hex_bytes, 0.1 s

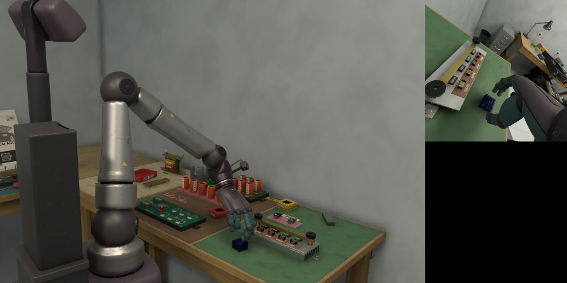R 91 522 1102, -1 100 0, 60 1 -80, 48, tips 15 16 124, 24 78 126, 6 78 126, -10 40 66, -22 39 60. Base. Camera 574, 1 22 98, 100 -2 0

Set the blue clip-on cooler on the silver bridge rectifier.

80A81784180080080081A800800800800800800800800800800800800800800800800800800
